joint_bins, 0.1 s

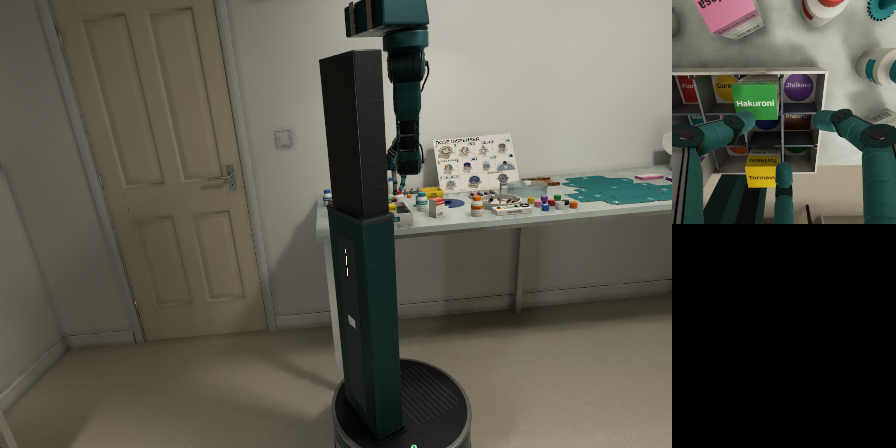R joints -54 18 94 37 -94 119, 273 376 977, 0 0 -100, 56 -83 0, 65, tips 0 -41 153, 36 21 153, -35 20 152. Torso joints 824. Base. Camera -687 -1013 1396, 41 86 -31, 89 -46 -9

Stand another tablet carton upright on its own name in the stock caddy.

140 129 126 131 123 119 110 128 128 128 128 128 128 128 128 128 128 128 128 128
